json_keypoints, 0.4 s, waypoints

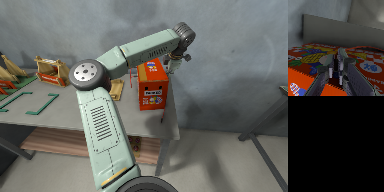R 818 -98 179, 43 6 -90, -89 -14 -44, 8. Camera 240 5 496, 76 4 -65, 6 -100 0
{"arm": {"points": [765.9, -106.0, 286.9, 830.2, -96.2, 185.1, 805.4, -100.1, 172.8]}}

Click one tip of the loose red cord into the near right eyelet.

{"arm": {"points": [766.9, -107.9, 286.7, 838.9, -96.3, 188.8, 798.9, -103.0, 168.9]}}
